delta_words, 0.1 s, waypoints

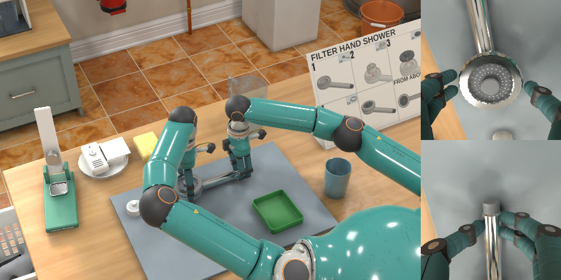R 48 1316 1286, 0 100 0, 41 0 -91, 17, tips 0 -16 144, 12 18 146, -12 18 146. L -97 1292 1219, 0 100 1, 19 1 -98, 88, tips 0 53 145, 12 -52 147, -12 -52 147. Base. Camera 1351, -2 68 73, 100 2 0

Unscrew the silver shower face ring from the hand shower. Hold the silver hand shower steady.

R up 1 tipaway 0 close 15t500529484i500473488m500475489 L right 0 ccw 1 close 9t500499500i500508500m500509500 B499500500
